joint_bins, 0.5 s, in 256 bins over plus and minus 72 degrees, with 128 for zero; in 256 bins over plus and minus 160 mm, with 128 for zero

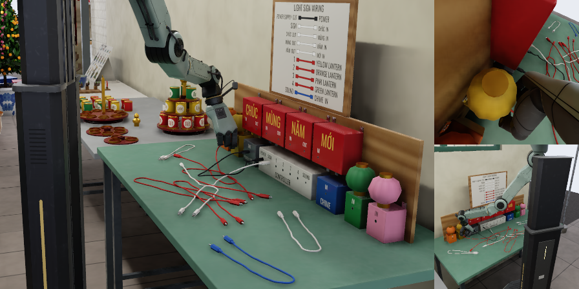R joints -65 29 46 -19 -79 145, 387 497 39, 8 43 -90, 34 -86 -38, 0, tips 23 43 129, 25 66 131, 8 54 75, -13 52 66. Torso joints 834. Base. Camera 313 -1598 546, 1 97 -23, 100 -1 2

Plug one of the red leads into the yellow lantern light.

127 126 132 128 126 128 12 128 121 129 127 136 129 128 128 129 128 127 130 128 128 128 128
